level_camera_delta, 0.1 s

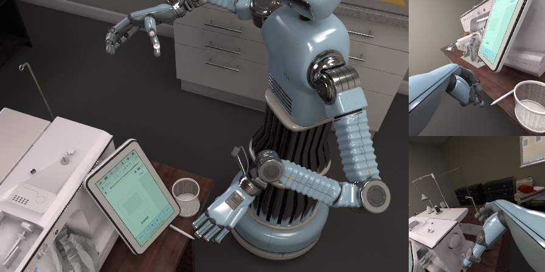R -193 761 950, -7 58 -81, -100 0 9, 108, tips 16 23 126, 25 155 127, 7 155 127, -11 156 122, -28 156 103. L 11 1076 597, -23 94 27, 66 -5 75, 21, tips 16 -71 127, 25 -108 127, 7 -108 127, -11 -108 122, -28 -111 106. Camera 1947, 0 77 64, 100 0 0

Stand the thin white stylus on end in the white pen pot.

R500500500 L498515492511486506499t500499500i500500500m500499500r500500500l500500500
